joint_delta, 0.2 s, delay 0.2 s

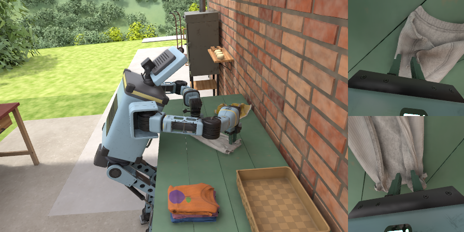R joints 113 29 -94 78 -93 85 -67, 587 -185 809, -4 -3 -100, 89 44 -5, 26. L joints 108 18 -91 109 81 -89 28, 403 14 816, -4 -2 -100, 89 45 -5, 26. Torso joints 368. Base. Camera -7 -1469 1717, 16 88 -45, 97 -22 -9

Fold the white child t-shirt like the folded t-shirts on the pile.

R509477492461538571483500 L488502516492562523486500 T499 B500500500
